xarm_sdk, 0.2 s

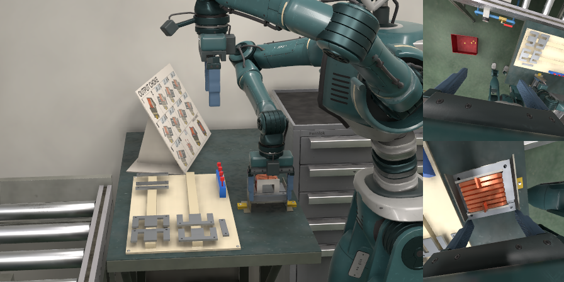R 253 -156 53, 0 -7 -100, -100 0 0, 91. L 430 234 442, 0 0 -100, 0 -100 0, 110. Base. Camera 515 1585 788, -6 -95 -31, -100 6 -1
right.set_servo_cartesian([253.2, -155.8, 52.8, 180.0, -3.7, -90.0])
right.set_gripper_position(702)
left.set_servo_cartesian([430.2, 234.5, 441.8, 180.0, 0.0, 0.1])
left.set_gripper_position(850)
base.move(0.0, 0.0, 0.0)

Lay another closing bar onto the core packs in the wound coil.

right.set_servo_cartesian([252.9, -157.2, 52.8, 180.0, -3.7, -90.0])
left.set_servo_cartesian([430.2, 234.4, 441.8, 180.0, 0.0, 0.1])
base.move(-0.2, -0.1, 0.0)
